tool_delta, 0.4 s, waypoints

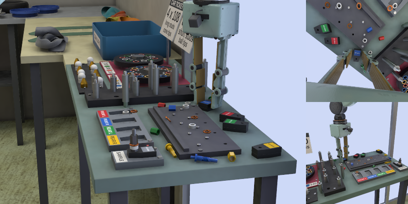R 142 373 1263, 0 100 0, -72 0 70, 44. Camera 1208, 0 29 96, 100 0 0

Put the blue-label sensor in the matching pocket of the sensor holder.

R500500500500500500482
